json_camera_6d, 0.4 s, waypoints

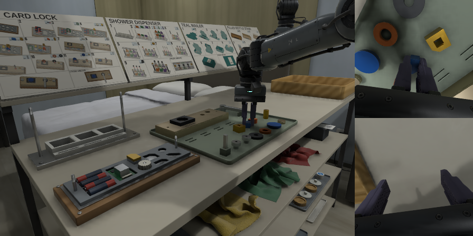R 495 -293 1074, 3 96 29, -73 22 -65, 94. L 241 12 780, 4 96 29, -96 -5 29, 15. Base. Camera 271, -3 -96 -29
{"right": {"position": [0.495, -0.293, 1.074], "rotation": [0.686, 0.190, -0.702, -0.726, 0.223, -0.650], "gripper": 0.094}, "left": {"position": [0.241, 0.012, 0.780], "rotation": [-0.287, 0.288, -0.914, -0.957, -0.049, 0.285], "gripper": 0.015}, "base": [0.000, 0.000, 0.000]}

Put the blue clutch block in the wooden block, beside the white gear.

{"right": {"position": [0.495, -0.293, 1.074], "rotation": [0.686, 0.190, -0.702, -0.726, 0.223, -0.650], "gripper": 0.094}, "left": {"position": [0.231, -0.026, 0.759], "rotation": [-0.292, 0.289, -0.912, -0.956, -0.050, 0.290], "gripper": 0.008}, "base": [0.000, 0.000, 0.000]}
